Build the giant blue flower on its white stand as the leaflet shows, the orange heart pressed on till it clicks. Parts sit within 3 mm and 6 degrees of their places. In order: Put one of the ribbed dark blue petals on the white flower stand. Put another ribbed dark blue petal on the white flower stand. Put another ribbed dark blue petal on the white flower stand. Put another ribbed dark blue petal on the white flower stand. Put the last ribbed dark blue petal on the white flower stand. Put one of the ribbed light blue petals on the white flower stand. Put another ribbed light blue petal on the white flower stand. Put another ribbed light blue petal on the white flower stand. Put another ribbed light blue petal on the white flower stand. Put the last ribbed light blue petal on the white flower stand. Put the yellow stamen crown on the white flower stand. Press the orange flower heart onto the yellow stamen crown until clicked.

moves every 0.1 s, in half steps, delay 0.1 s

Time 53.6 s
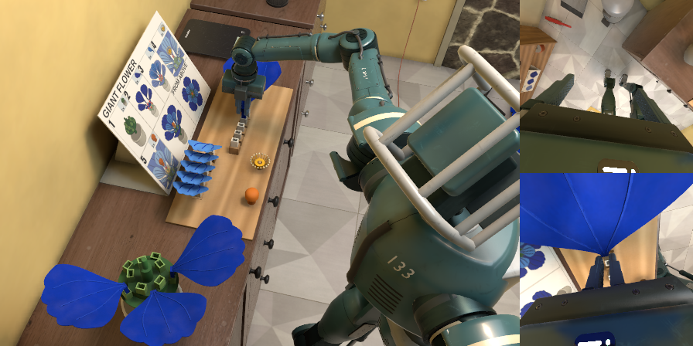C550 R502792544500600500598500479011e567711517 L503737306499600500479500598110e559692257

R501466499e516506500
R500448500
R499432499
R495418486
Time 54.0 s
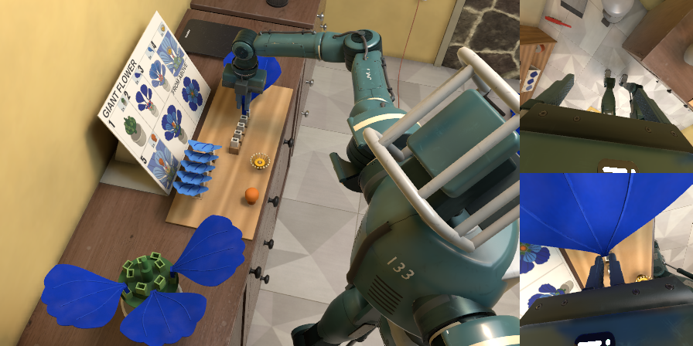C550 R502785544500600500598500479011e570711517 L503737306499600500479500598110e559693257

R491410465
R483416438
R471428413e490500501
R465440397e477502501
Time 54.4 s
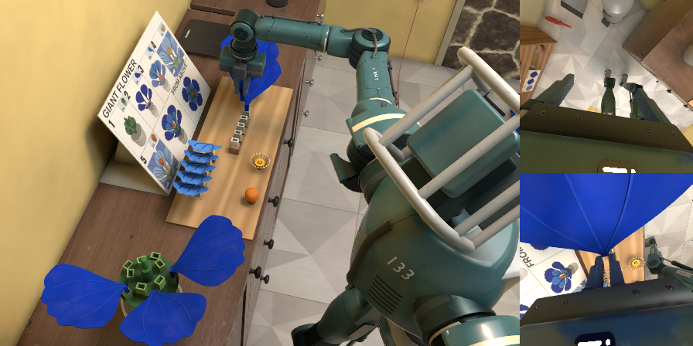C550 R500766536500600500598500478011e573710517 L503737306499600500479500598110e559693258

R463446391e467496502
R465450387e459492502
R465452387e449494500
R463450389
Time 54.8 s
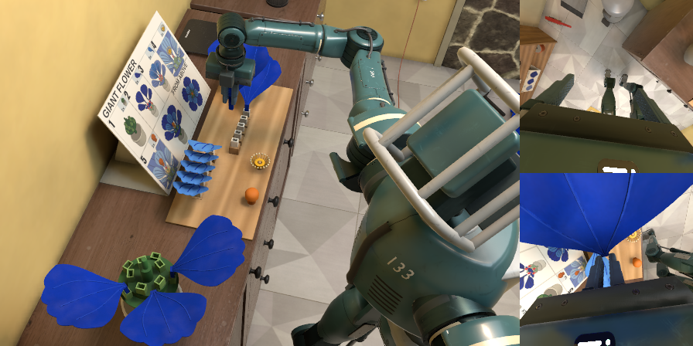C550 R493754514500600501598500478011e567709517 L503737306499600500479500598110e559693258

R463450389
R466452392
R466452392
R464452390
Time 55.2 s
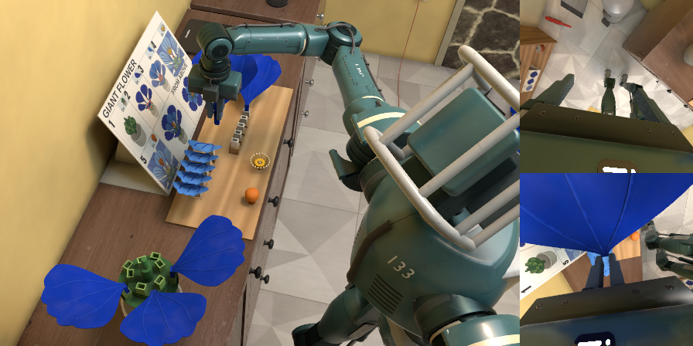C550 R485743490500600501598500478011e553705516 L503737306499600500479500598110e559692257

R466450389
R466450389500500500500
R466452392
R463454389
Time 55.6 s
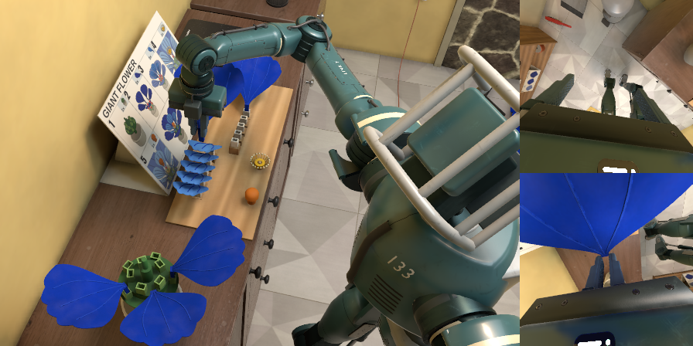C550 R477733467500600501598500478011e534699510 L503737306499600500479500598110e559692257

R463460386
R465470384e418462428
R463480383e426462422
R462490381e433458415
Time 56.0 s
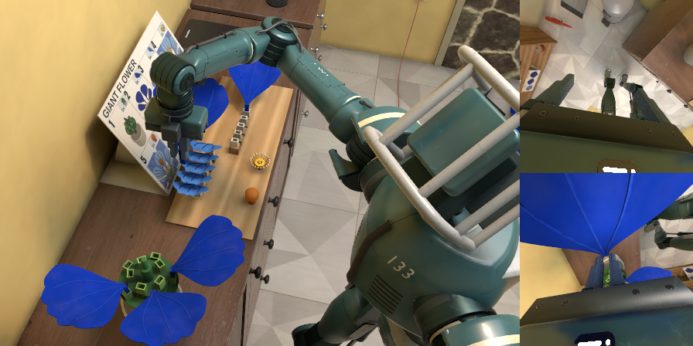C550 R469724442500600502598500478011e515691497 L503737306499600499479500598110e559693257

R461500383500500500500e440462411
R463516386e446478412
R467538396e454496418
R476568428
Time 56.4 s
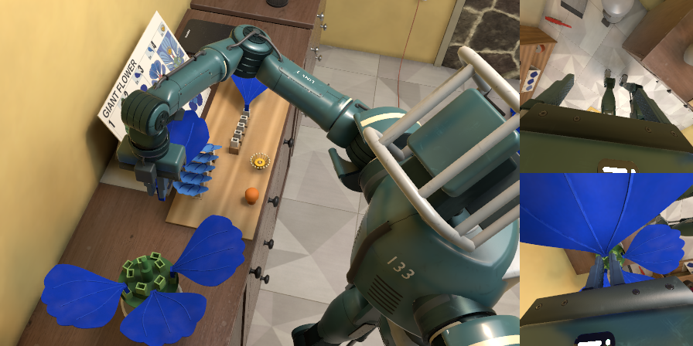C550 R461724417501600502598500478011e501684477 L503737306499600500479500598110e559693257

R485592462
R494592487
R499580499
R499560501
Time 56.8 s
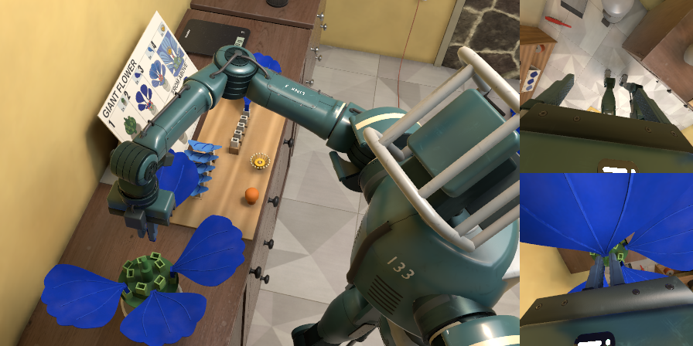C550 R458741406501600502598500478011e495690469 L503737306499600500479500598110e559693257

R499544501
R500522500
R501508501
hold
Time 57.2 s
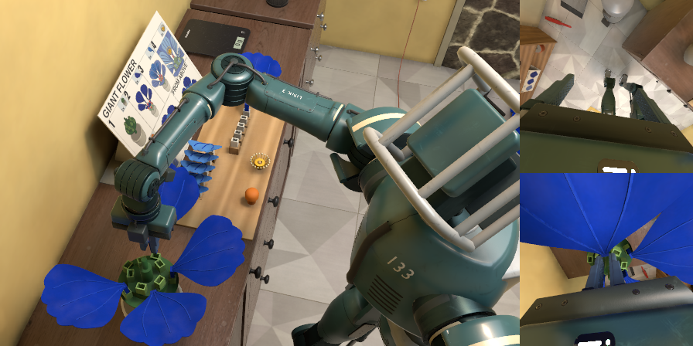C550 R458751406500600502598500478011e495694470 L503737306499600500479500598110e559693257

hold
hold
R500504500
R501508501501500501500
R501512501501500504500
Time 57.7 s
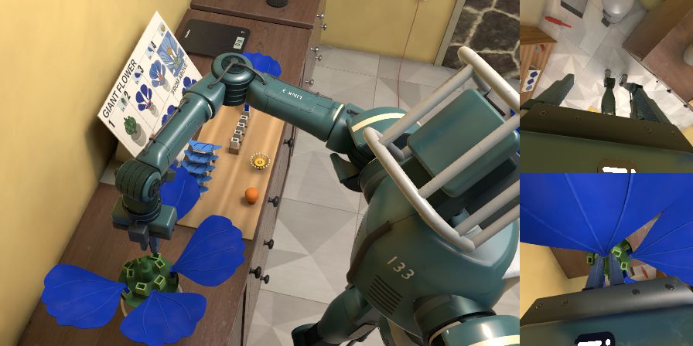C550 R458751406500600502598500478011e495695470 L503737306499600500479500598110e559693257

R501512501
R500512500
R499510501
R499510501
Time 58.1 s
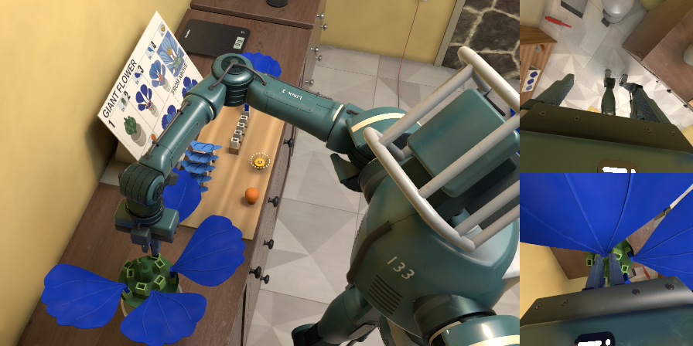C550 R458754407498600502598502478011e495696471 L503737306499600500479500598110e559693257

R500510500
R500510500
R500510500
R500512500
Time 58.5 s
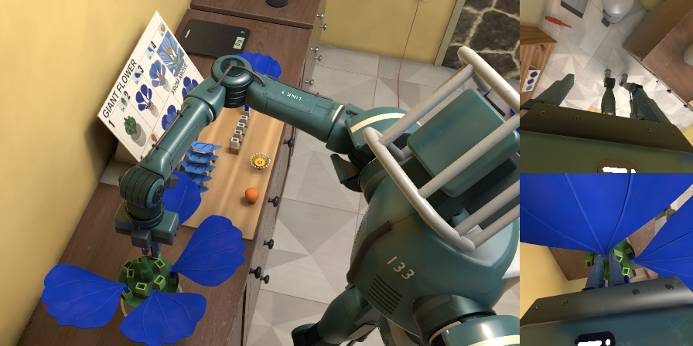C550 R458756407498600502598502478011e495697471 L503737306499600500479500598110e559693257

R500510500e499494496
R500510500e499494496
R500508500e499502499
R500510500
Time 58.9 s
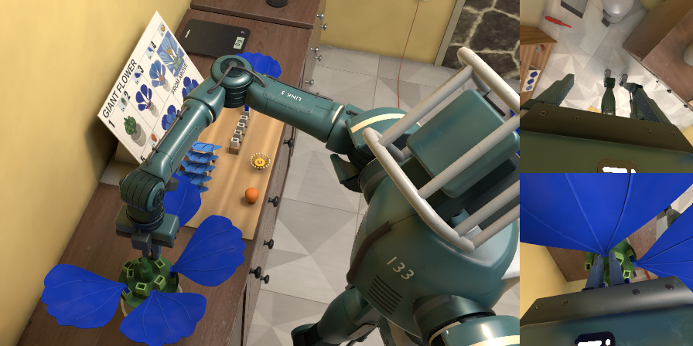C550 R458758407498600502598502478011e495696471 L503737306499600500479500598110e559693258

R500510500500500500507
hold
hold
hold
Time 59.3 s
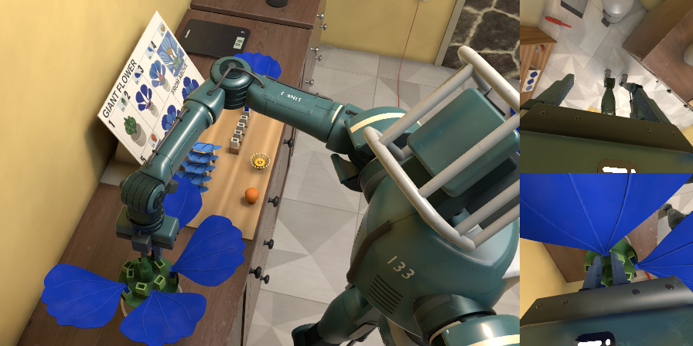C550 R458760407498600502598502478018e495697471 L503737306499600500479500598110e559693257

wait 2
R501484499
R503464497
R503440497
R503426500500500500508
